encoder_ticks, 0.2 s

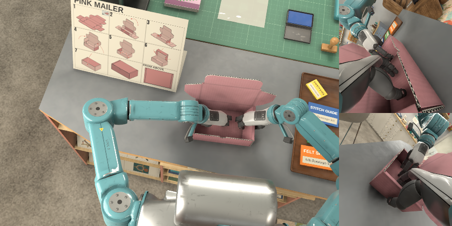R joints 77 39 -74 96 95 -63 -47, 495 -97 23, 9 0 -100, -7 100 0, 25, tips 15 28 124, 21 67 125, 4 68 125. L joints 86 35 -92 111 61 -48 4, 481 31 18, 21 4 -98, -27 96 -2, 50, tips 15 -14 124, 21 -79 125, 4 -80 125. Torso joints 263. Base. Camera -19 97 1283, 37 8 -93, 22 -97 1
2922,2492,1209,3135,3129,1335,1515,25,15,28,124,21,67,125,4,68,125,3026,2446,1007,3307,2744,1503,2099,50,15,-14,124,21,-79,125,4,-80,125,263,0,0,2048

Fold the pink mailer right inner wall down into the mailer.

2922,2491,1209,3130,3132,1333,1511,9,16,40,121,21,60,123,4,64,124,3009,2448,1000,3297,2734,1522,2093,36,20,-20,124,22,-79,126,4,-79,125,262,0,0,2048
